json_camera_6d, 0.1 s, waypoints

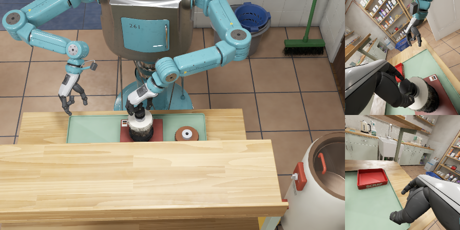R -366 -29 1761, 28 77 57, -74 55 -39, 37, tips 15 11 124, 15 83 125, 6 44 74. L -121 -18 1685, 0 57 82, 93 -30 22, 32, tips 15 -15 124, 15 -79 126, 7 -44 74. Base. Camera 1572, 1 -57 -82
{"right": {"position": [-0.366, -0.029, 1.761], "rotation": [0.616, 0.310, -0.724, -0.737, 0.551, -0.392], "gripper": 0.037, "thumb": [0.015, 0.011, 0.124], "index": [0.015, 0.083, 0.125], "middle": [0.006, 0.044, 0.074]}, "left": {"position": [-0.121, -0.018, 1.685], "rotation": [-0.372, -0.762, 0.530, 0.928, -0.302, 0.216], "gripper": 0.032, "thumb": [0.015, -0.015, 0.124], "index": [0.015, -0.079, 0.126], "middle": [0.007, -0.044, 0.074]}, "base": [0.000, 0.000, 0.000]}

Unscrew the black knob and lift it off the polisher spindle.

{"right": {"position": [-0.367, -0.029, 1.761], "rotation": [0.616, 0.310, -0.724, -0.737, 0.551, -0.392], "gripper": 0.038, "thumb": [0.014, 0.011, 0.124], "index": [0.015, 0.083, 0.125], "middle": [0.006, 0.044, 0.075]}, "left": {"position": [-0.121, -0.017, 1.684], "rotation": [0.416, -0.743, 0.525, 0.909, 0.344, -0.234], "gripper": 0.029, "thumb": [0.015, -0.018, 0.124], "index": [0.016, -0.076, 0.126], "middle": [0.007, -0.044, 0.074]}, "base": [0.000, 0.000, 0.000]}
